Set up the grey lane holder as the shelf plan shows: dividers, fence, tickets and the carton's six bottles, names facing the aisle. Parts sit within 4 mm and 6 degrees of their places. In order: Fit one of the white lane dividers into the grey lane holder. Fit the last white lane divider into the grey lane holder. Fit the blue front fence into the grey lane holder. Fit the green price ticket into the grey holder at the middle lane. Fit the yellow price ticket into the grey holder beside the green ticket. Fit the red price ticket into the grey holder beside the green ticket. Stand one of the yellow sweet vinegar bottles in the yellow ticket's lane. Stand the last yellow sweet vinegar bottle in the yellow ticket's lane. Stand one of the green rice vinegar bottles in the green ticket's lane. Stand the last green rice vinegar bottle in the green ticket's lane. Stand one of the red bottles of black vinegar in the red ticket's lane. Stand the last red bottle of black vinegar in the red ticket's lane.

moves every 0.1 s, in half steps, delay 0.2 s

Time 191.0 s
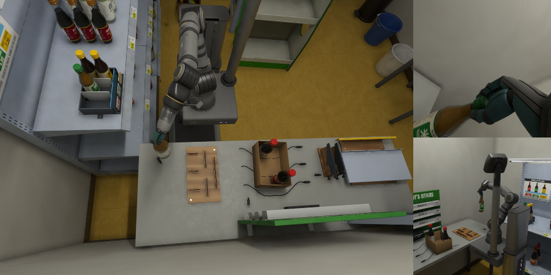C569 R471673318464591479462465414023t512521605i518556606m503558607e505658427

R387498582500542500500e528502515
R389498588501544502500e537498508
R394498592503544501500
R396496598503544501500
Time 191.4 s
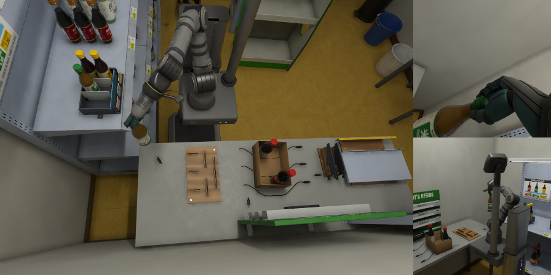C569 R451673332460591489442466426023t512521605i518556606m503558607e509658430

R403496601501544502500
R404496605500546500500
R411496608500548500500
R416496610502548499500
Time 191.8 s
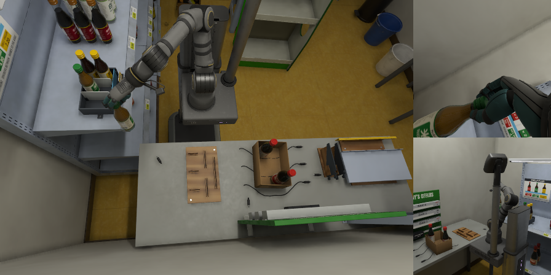C569 R436673347459591498428466440023t512521605i518556606m503558607e513658430

R422498614503548501500
R427498614503548501500e511492486
R435500612503548501500
R441500607502546499500
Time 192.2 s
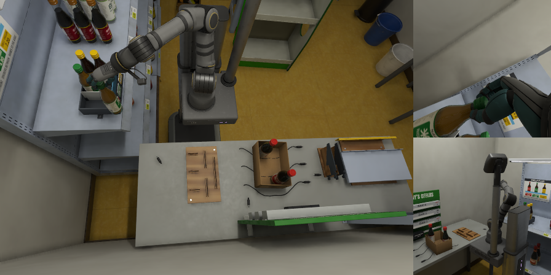C569 R421673368461591511413466465023t512521605i518556606m503558607e516657428

R452504597502542499500
R461504584500536500500
R470506566501528502500
R479504548501522502500
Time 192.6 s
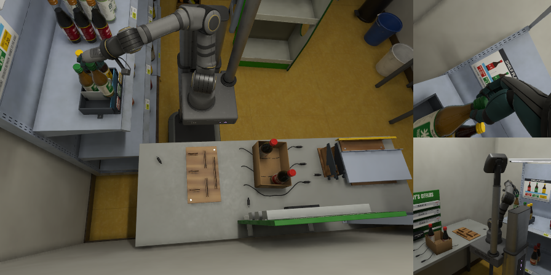C569 R412674386465591520406467487023t512521605i518556606m503558607e517655424

R486504531501514502500
R493502517502510499500
hold
R500498500
